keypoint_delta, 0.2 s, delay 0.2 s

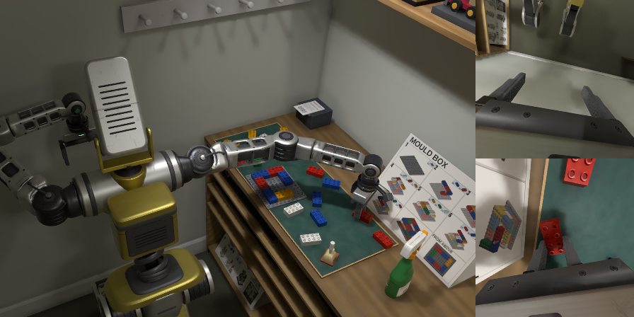R 461 1189 1196, 0 100 0, -60 0 -80, 31. L -487 1041 1285, 0 100 0, -89 0 -46, 110. Base. Camera 1216, 2 63 78, 100 -3 0

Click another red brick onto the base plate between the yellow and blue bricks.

R500486500494499493506499509 B500500500
